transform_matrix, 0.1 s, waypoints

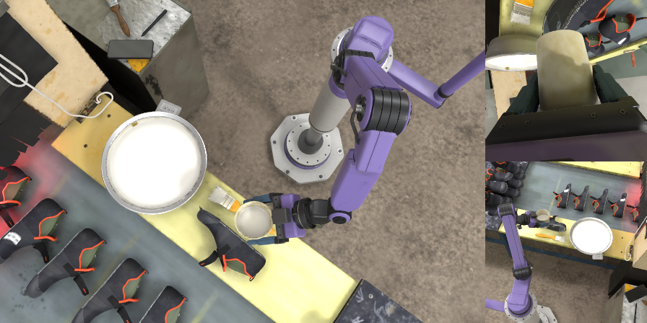R 533 31 187, 57 -62 -54, 74 67 0, 83. Camera 598 60 1108, -18 -14 -97, -60 80 -1
matrix: -0.365 0.738 0.567 0.533 0.401 0.674 -0.620 0.031 -0.840 0.001 -0.542 0.187; gripper: 0.083

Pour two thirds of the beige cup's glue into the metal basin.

matrix: -0.306 0.825 0.475 0.530 0.448 0.565 -0.693 -0.024 -0.840 0.001 -0.543 0.186; gripper: 0.076
